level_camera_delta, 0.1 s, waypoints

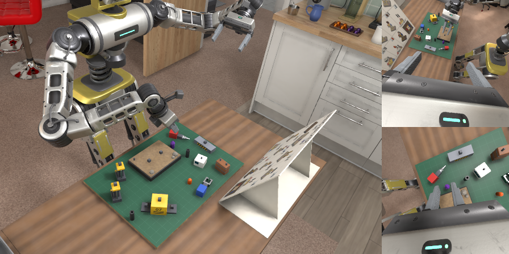R 7 742 876, 39 86 34, 66 0 -76, 27. L 196 524 1151, -46 59 -66, -82 0 57, 110. Base. Camera 1666, 6 64 76, 99 -10 0

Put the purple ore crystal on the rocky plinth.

R505532506499499500501 L500500500 B500500500
